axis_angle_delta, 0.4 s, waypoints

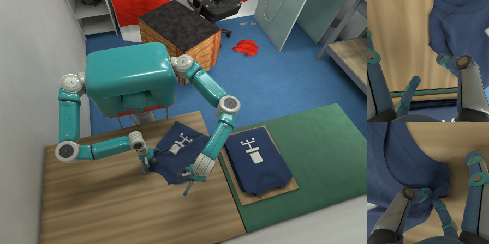R 382 10 31, 21 20 -96, -63 -72 -29, 0, tips 0 -1 120, 75 0 122, 0 13 120, -76 0 121. L 542 204 148, -9 -10 -99, -67 -73 14, 40, tips 0 27 123, 96 0 109, 0 -27 123, -96 0 109. Base. Camera 796 88 1132, -49 12 -86, 23 97 0

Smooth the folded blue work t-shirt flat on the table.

right position: -0.4 -0.5 -0.1; gripper: 2.5; thumb: 0.0 -2.6 0.2; index: 1.7 0.0 -0.9; middle: 0.0 1.5 0.2; ring: -1.5 0.0 -0.8
left position: 0.0 0.0 0.0; gripper: 4.0; thumb: 0.0 0.0 0.0; index: -0.1 0.0 0.0; middle: 0.0 0.0 0.0; ring: 0.0 0.0 0.0
base: 0.0 0.0 0.0
